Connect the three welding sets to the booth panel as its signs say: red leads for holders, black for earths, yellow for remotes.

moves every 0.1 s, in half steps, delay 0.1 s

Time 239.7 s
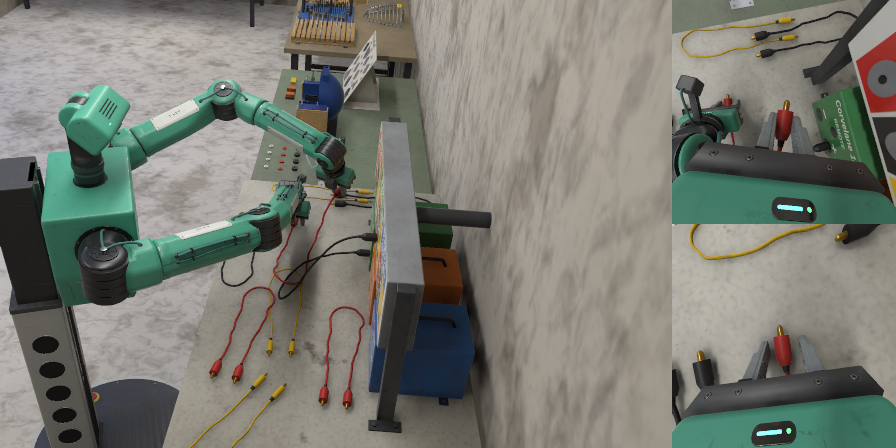C535 R482823704508587549599500484043e464749589 L517774680518588544590503456022e427711700

R497506499499500498460
R497506499499500498460
R504506498500502500478
hold
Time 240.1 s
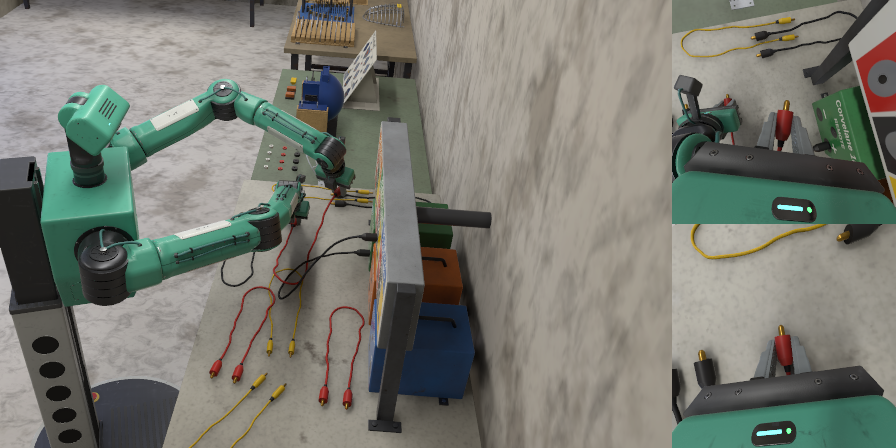C535 R482823704508587549599500484022e464748589 L517774680518588544590503456022e427711700

hold
R502508499499500498500
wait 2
R502482499 L508498511496506502500
R501452497e505466497 L518496524494510501500
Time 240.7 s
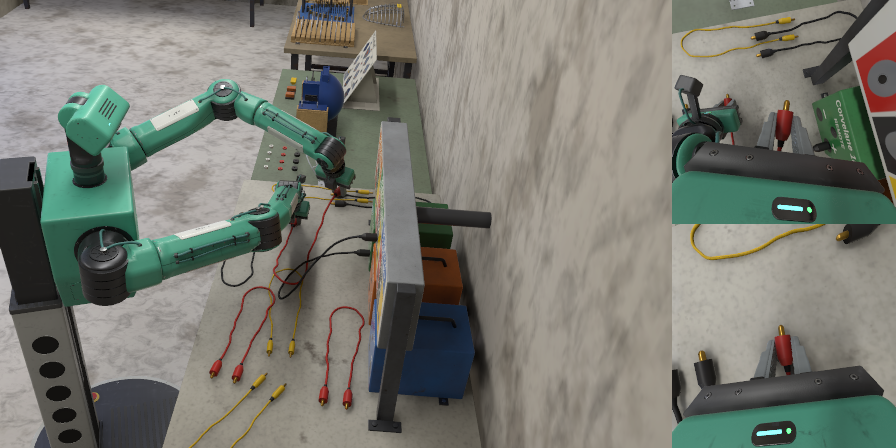C535 R482823704508587549599500483022e464748589 L518774680518588544590503456022e427711700

R498420492500502500500e511440487 L523492535494514501500e498504508
R495404482501506502500e514428476 L525490539494516501500
R494394472503512501500 L526490540493516499500
R493396465503516501500 L526496540494518501500
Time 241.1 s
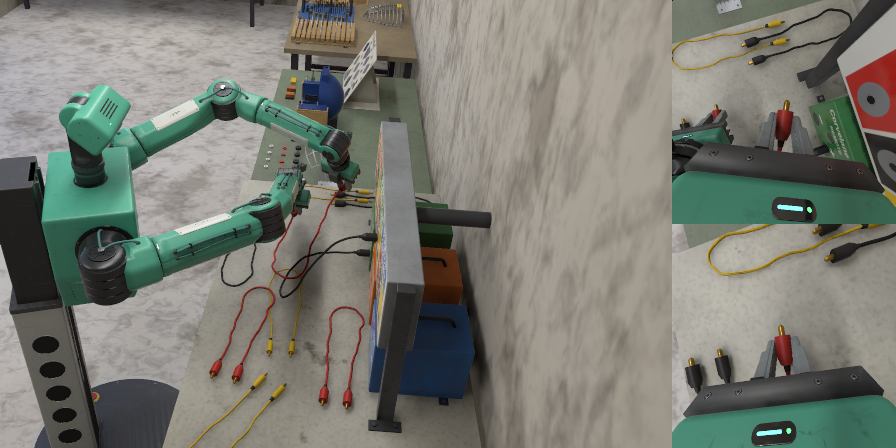C535 R482809703509587548598500481022e466737586 L523773687521590538585502448022e426712702

R494398460503520501500 L524500537494518501500
R494400455504522503500e508418455 L522504532494516501500
R498400454504522503500e501416456 L520508528496516500500
R499402453502524504500e496422459 L516510525498516501500
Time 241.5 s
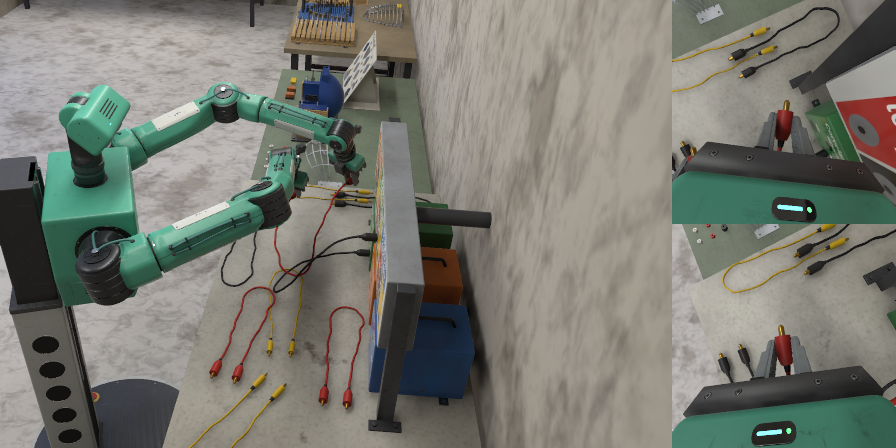C535 R481784694517586549594502465022e469715574 L529773695525592530577500436022e426717705

R501402452501526502500e492426459 L511514521498518501500
R505402450501526502500e489430458 L510520518497518499500
R508406448499528503500e487436459 L509524513499518498500
R514410442500530504500e486440457 L507532508502520499500
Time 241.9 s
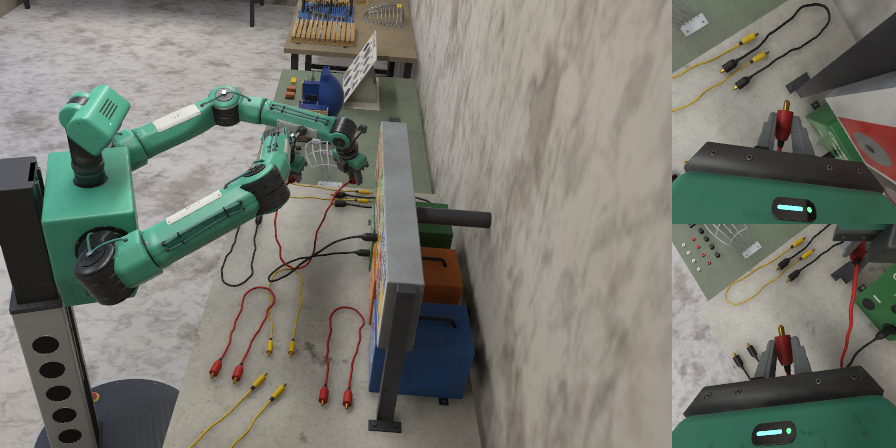C535 R482764683524585546586503448022e467699565 L532777700528593525568499427022e426721707

R524424435499532503500e486446453 L501540502502522499500
R532438428499536503500e488452452 L495544496501524497500
R539458425499538503500e493462454 L489546488502526495500
R547478422499538503500e496472454 L485548481503528496500
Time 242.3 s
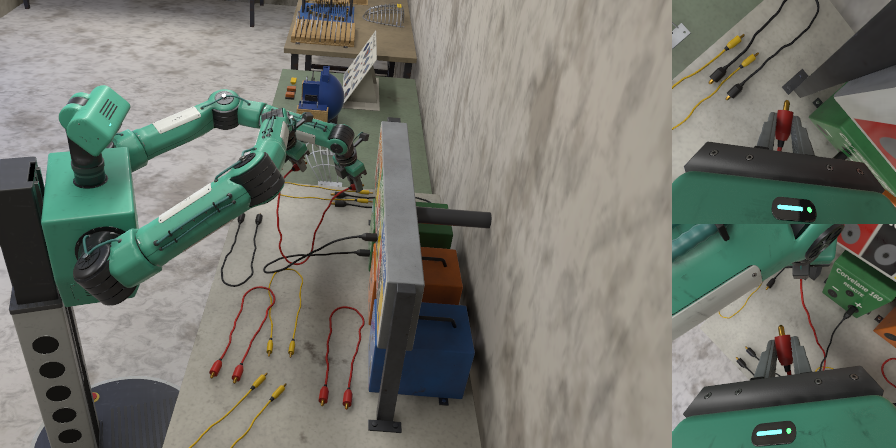C535 R488748670533586539570505428022e464688555 L532785700534592521555499416022e423725712

R553496421498536501500e498482458 L482548476503528496500
R557504421496536502500e499488464 L481548469502526495500
R557512421496536500500e501492468 L480548463502528495500
R558520423497538499500e503496471 L479544461500528496500
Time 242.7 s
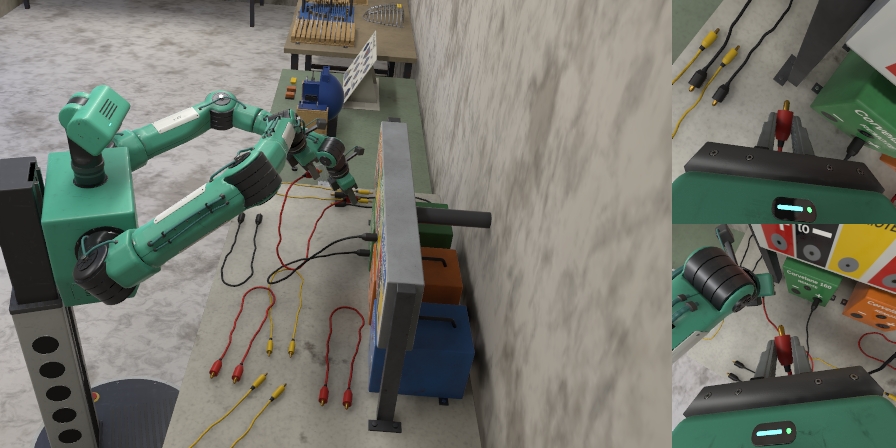C535 R498747655540587529551505414022e464685548 L529794696540590516539499408022e420728716

R560526422497538499500e506500477 L482542458500530496500
R560530427496538500500e507504483 L484542454500530496500
R560536429495538498500e506508490 L487542450502530495500
R555542434495536498500e509512495 L492540452502528495500
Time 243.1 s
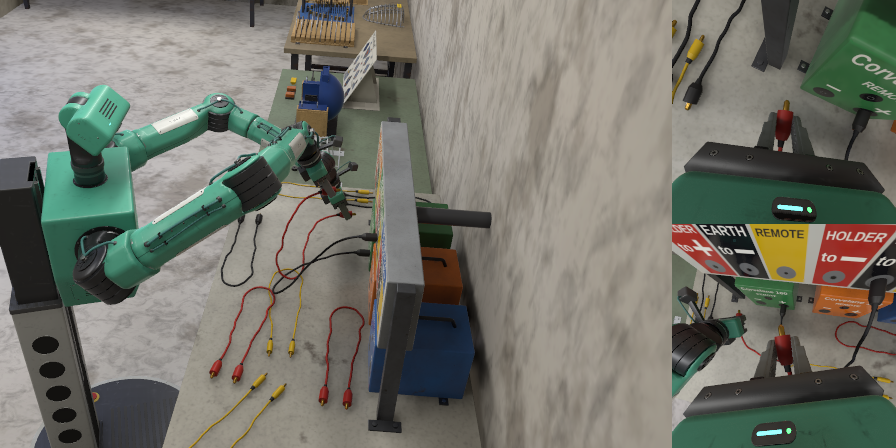C535 R513753637547587512522502402022e465685542 L526805686546588506516499401022e418733719

R550544441496532497500e510514501 L499536453500526496500
R545540453497528499500e511518508 L508528457500522496500
R540530469497520499500e512520509 L518518470499516498500
R534516484497510499500e510518510 L523510483499510498500
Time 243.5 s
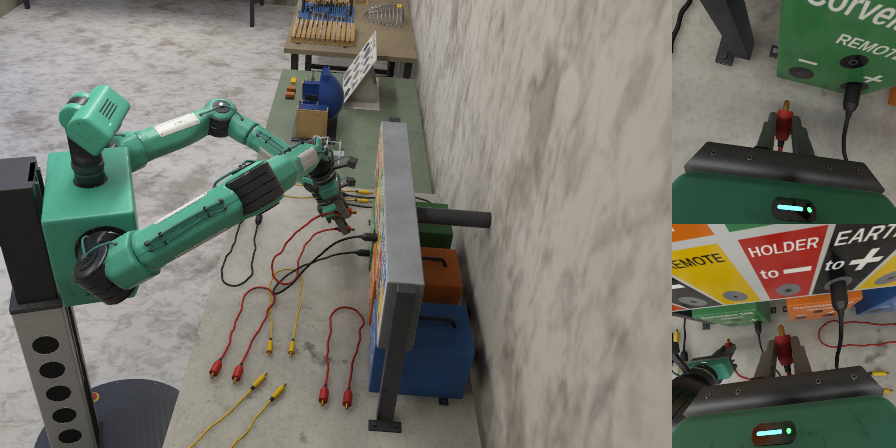C535 R524762626549587499499499400022e467689542 L526812677549587498498499400022e420737718

R524506494e507512508 L521502493
R514502497 L513500495
L508498498
hold
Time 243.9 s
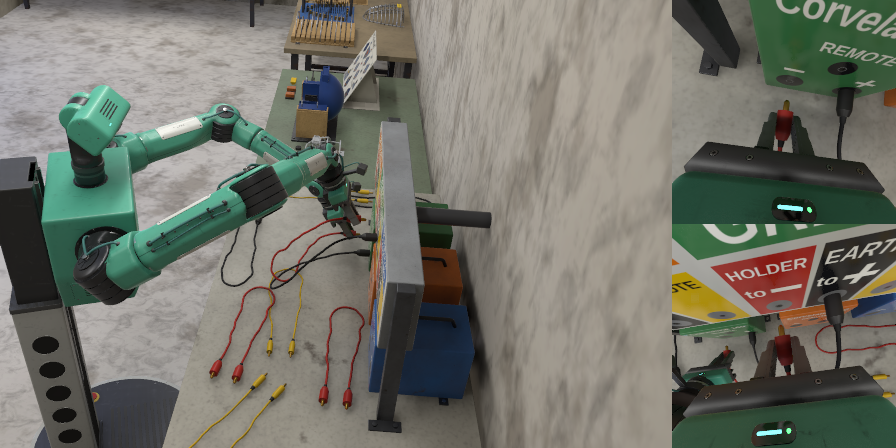C535 R529763625550587497497498400022e468690543 L531812675550587496495498400022e422738715

hold
hold
R499500498
hold
R499500498
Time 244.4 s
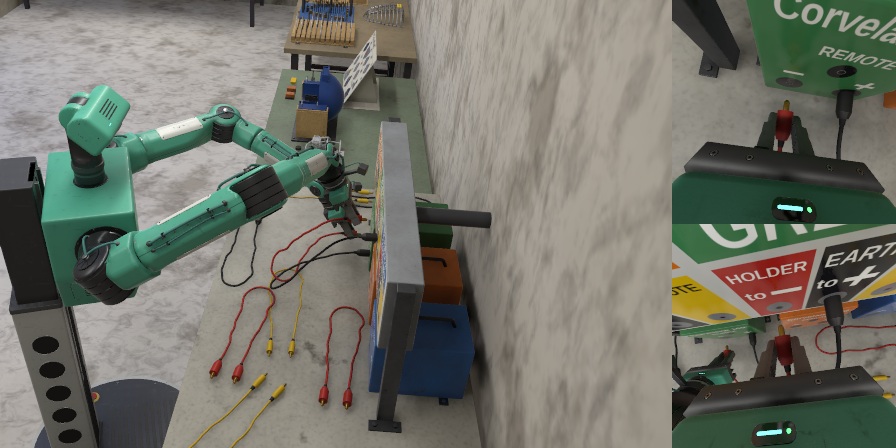C535 R529763625550587497497498400022e468690543 L531812675550587496495498400022e422739715

R510502497501502502500 L511504499502500504500
R525504496 L522510499503500505500
R527504495503502501500 L526510497503500505500
R520502496 L522504499
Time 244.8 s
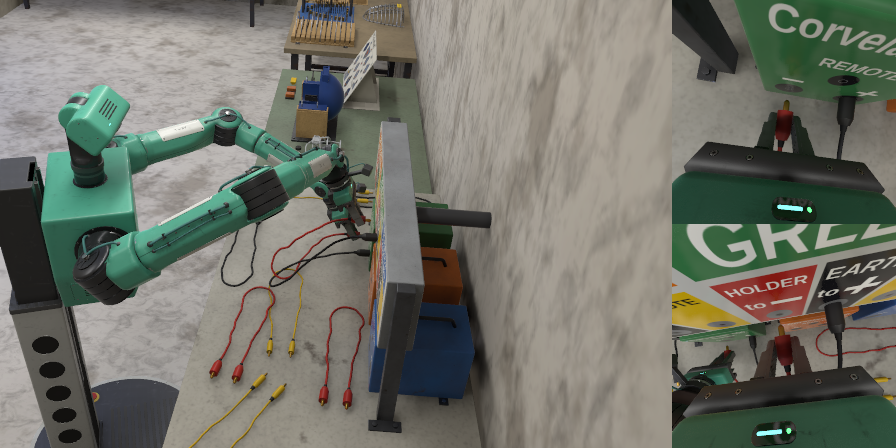C535 R533764624549587497495499400022e469693543 L535814675547588498495500400022e426740711

R515498499 L517498498
R515498499 L515498499
R518502499 L517500498
R520502498 L520500498
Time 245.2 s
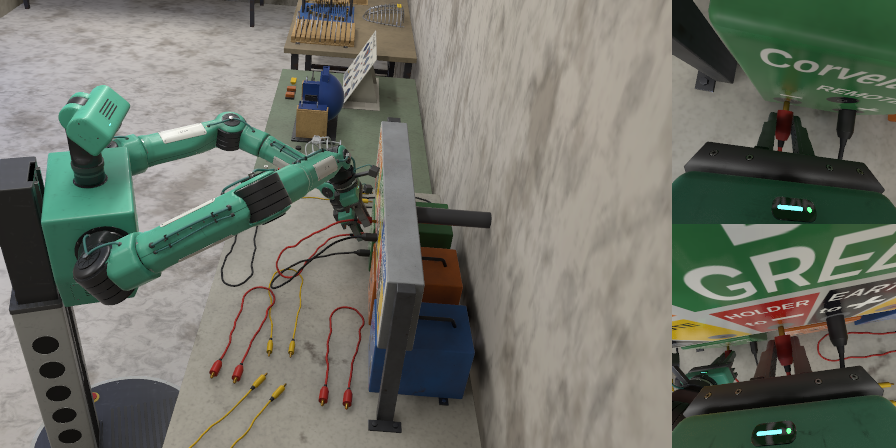C535 R536764624549587497495500400022e470694543 L538814675547588498495500400022e428741708

R514500497 L513502500
R508500498
hold
hold
R512500498 L511502499
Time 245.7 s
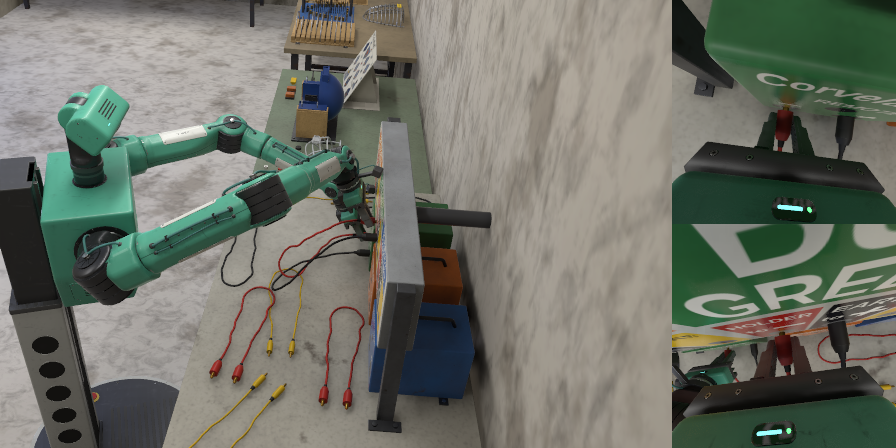C535 R538764624548587497495500400022e471695544 L540813675547588498495500400022e429743706

R521500498 L520502498
R528500496e503506510 L524502498
R529500498 L529502498
R526500497 L524502498
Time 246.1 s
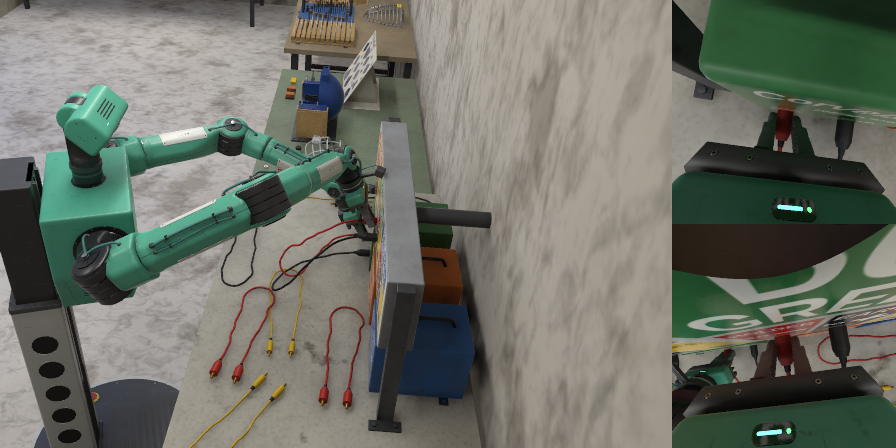C535 R540764624548588497495499400022e471697545 L542813675546589498495500400022e431744703

R524500498 L522502499
R511500499 L507502501
R497500499 L496502500e489488517
R495500498 L493502499e490490515
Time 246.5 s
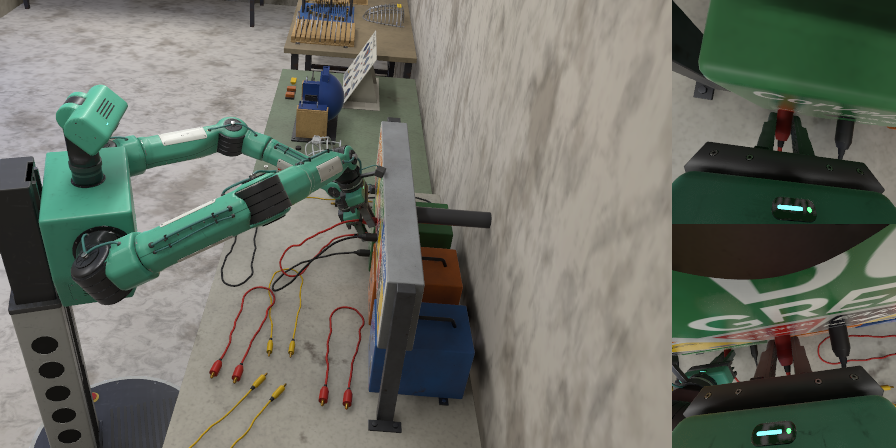C535 R540764624548588497495499400022e471696544 L542813675547588498495500400022e430743705

L495502498e496498505
R498500496500500500500 Le503502501
L496502497500500500500
hold
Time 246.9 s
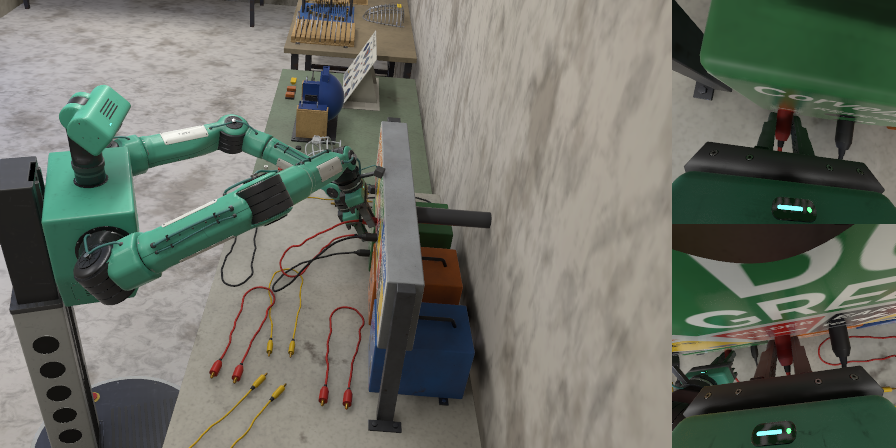C535 R540764624549587498496500400022e471695544 L542813675548588498496500400022e430742706

hold
R496500497500500500521 L495502498501500502521
hold
hold
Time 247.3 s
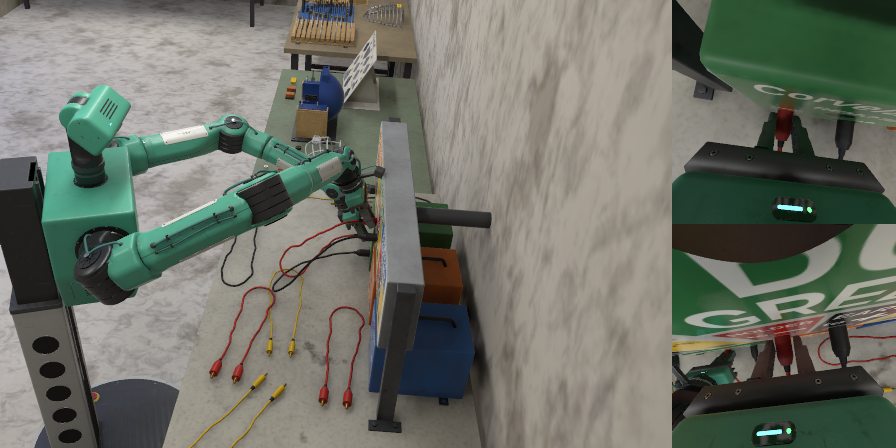C535 R539764624549587498496500400043e471695544 L542814675548588498496500400022e430742706

R497500499
hold
L496500500498500501500
hold
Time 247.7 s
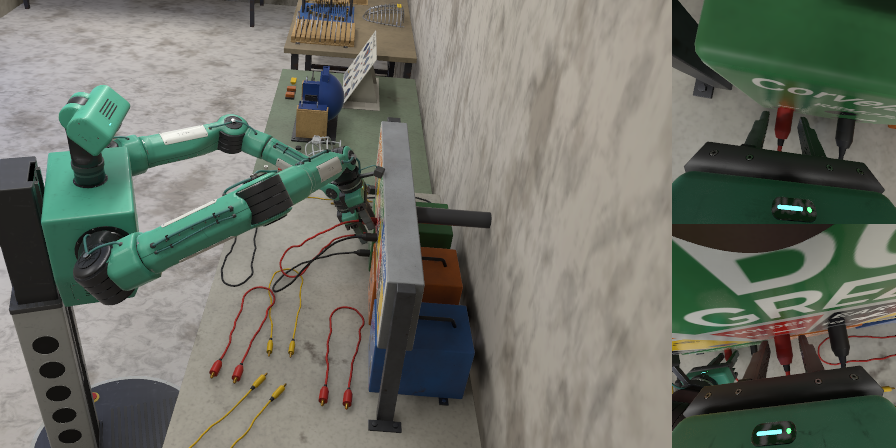C535 R539764624549587498496500400043e471695544 L541814675547588498496500400043e430742706

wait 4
R497500499
hold
R496498500
hold
R497500499
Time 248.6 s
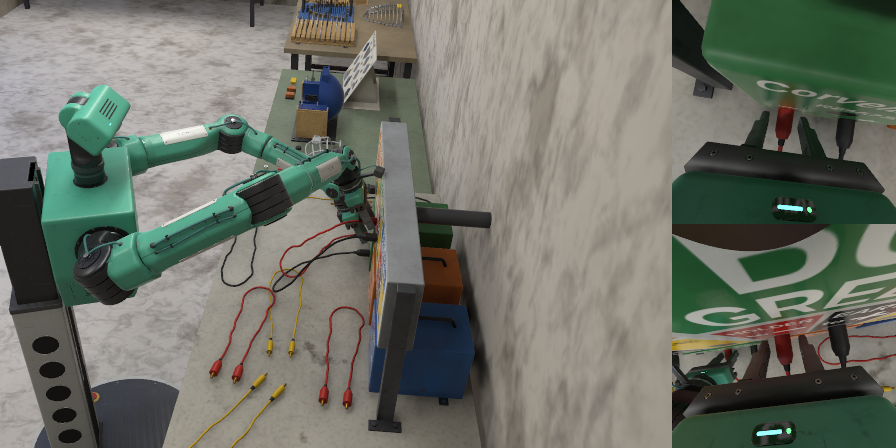C535 R539763624549587498496500400043e470695544 L541814675547588498496500400043e430742706

hold
R493490499 L493488499
R479468500 L481468499
R466448500 L469444497500502500500
R457438496e478462489 L455426492500506500500e472450533
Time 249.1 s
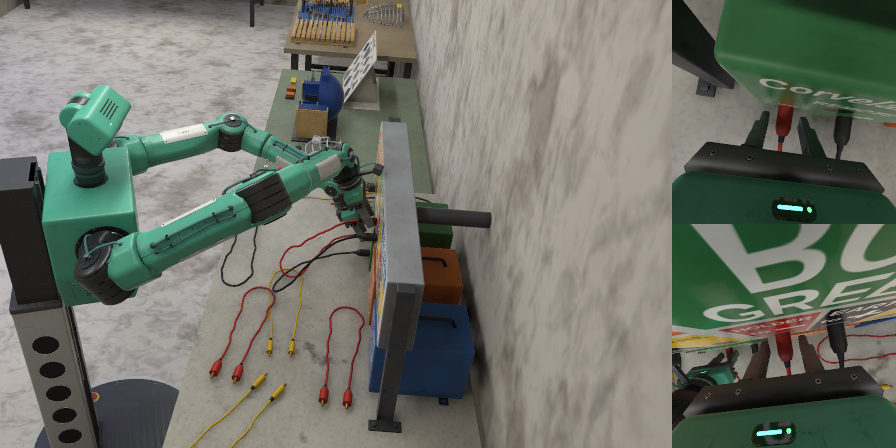C535 R537759624549587498496500400043e469692543 L539809675547588498496500400043e427738709

R453442493e476458486 L449416486500510500500e465444532
R452452487e478464480 L446416477502516499500e463448533
R454468482e483472473 L445416466502522499500e466456530
R455482476e486478469 L443418458501526502500e467460527
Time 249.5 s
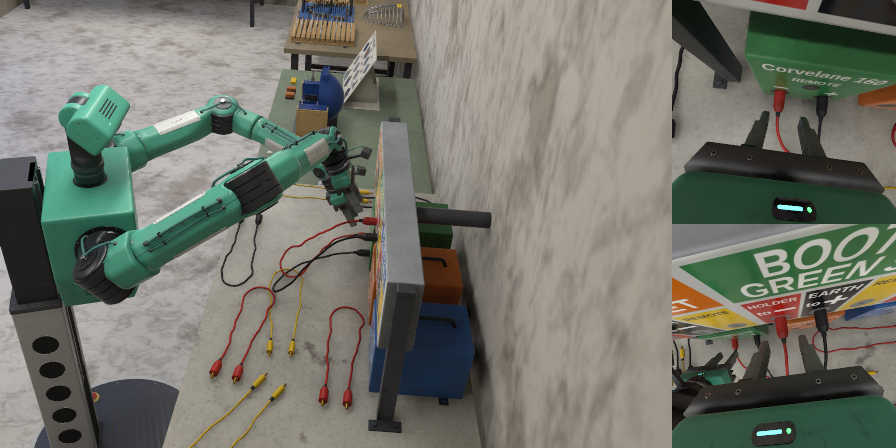C535 R527748623549587498496500400043e464684538 L528792672547588494486501401043e419727717

R458494473500498500500e489482467 L445420453500528500500e470464521
R461504469e490486465 L446422450500530500500e473468517
R461510466e492490464 L445422448500532500500e477470512
R463514465e493490465 L446422443500532500500e480470509
